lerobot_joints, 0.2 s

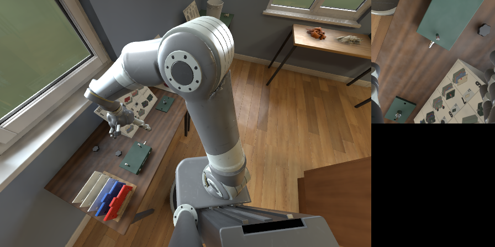R joints -34 22 25 107 -28 63 -43, 352 416 1002, 0 0 -100, 0 100 0, 152, tips 0 -92 176, 30 90 178, 0 90 178, -30 90 178. Torso joints 751. Base. Camera 7 150 1605, 51 -5 -86, -9 -100 0
{"j1.pos": -33.9, "j2.pos": 22.1, "j3.pos": 25.2, "j4.pos": 107.0, "j5.pos": -28.4, "j6.pos": 62.5, "j7.pos": -42.5, "grip.pos": 100, "thumb_x.pos": 0.0, "thumb_y.pos": -92.3, "thumb_z.pos": 176.0, "index_x.pos": 30.3, "index_y.pos": 90.1, "index_z.pos": 178.2, "middle_x.pos": 0.0, "middle_y.pos": 90.1, "middle_z.pos": 178.2, "ring_x.pos": -30.3, "ring_y.pos": 90.1, "ring_z.pos": 178.2, "t1.pos": 751.4, "forward.pos": 0.0, "left.pos": 0.0, "turn_left.pos": 0.0}

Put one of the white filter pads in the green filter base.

{"j1.pos": -33.9, "j2.pos": 22.1, "j3.pos": 25.2, "j4.pos": 107.0, "j5.pos": -28.4, "j6.pos": 62.5, "j7.pos": -42.5, "grip.pos": 100, "thumb_x.pos": 0.0, "thumb_y.pos": -92.3, "thumb_z.pos": 176.1, "index_x.pos": 30.3, "index_y.pos": 90.1, "index_z.pos": 178.2, "middle_x.pos": 0.0, "middle_y.pos": 90.1, "middle_z.pos": 178.2, "ring_x.pos": -30.3, "ring_y.pos": 90.1, "ring_z.pos": 178.2, "t1.pos": 751.4, "forward.pos": -61.9, "left.pos": 0.0, "turn_left.pos": 0.0}
